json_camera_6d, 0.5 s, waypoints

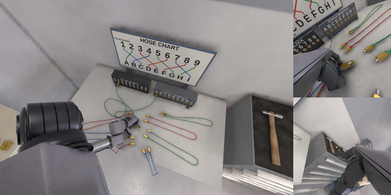R 364 477 427, 50 33 80, 67 -73 -11, 96, tips 15 -12 123, 26 105 124, 5 106 125, -16 106 122, -40 102 103. L -87 204 909, 10 52 85, -56 73 -39, 0, tips 15 -41 106, 21 -50 107, 5 -44 68, -11 -40 61, -27 -38 56. Base. Head 62 62. Camera 896, 0 -47 -88
{"right": {"position": [0.364, 0.477, 0.427], "rotation": [-0.550, -0.597, 0.584, 0.672, -0.732, -0.115], "gripper": 0.096, "thumb": [0.015, -0.012, 0.123], "index": [0.026, 0.105, 0.124], "middle": [0.005, 0.106, 0.125], "ring": [-0.016, 0.106, 0.122], "little": [-0.040, 0.102, 0.103]}, "left": {"position": [-0.087, 0.204, 0.909], "rotation": [0.823, 0.433, -0.367, -0.559, 0.733, -0.388], "gripper": 0.000, "thumb": [0.015, -0.041, 0.106], "index": [0.021, -0.050, 0.107], "middle": [0.005, -0.044, 0.068], "ring": [-0.011, -0.040, 0.061], "little": [-0.027, -0.038, 0.056]}, "base": [0.000, 0.000, 0.000], "head": [1.078, 1.083]}

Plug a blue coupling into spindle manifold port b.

{"right": {"position": [0.364, 0.478, 0.426], "rotation": [-0.550, -0.597, 0.584, 0.672, -0.732, -0.115], "gripper": 0.096, "thumb": [0.015, -0.012, 0.123], "index": [0.026, 0.105, 0.124], "middle": [0.005, 0.106, 0.125], "ring": [-0.016, 0.106, 0.122], "little": [-0.040, 0.102, 0.103]}, "left": {"position": [-0.088, 0.183, 0.883], "rotation": [0.823, 0.433, -0.367, -0.559, 0.733, -0.388], "gripper": 0.000, "thumb": [0.015, -0.045, 0.108], "index": [0.021, -0.052, 0.109], "middle": [0.005, -0.044, 0.074], "ring": [-0.011, -0.040, 0.066], "little": [-0.027, -0.038, 0.060]}, "base": [0.000, 0.000, 0.000], "head": [1.078, 1.083]}
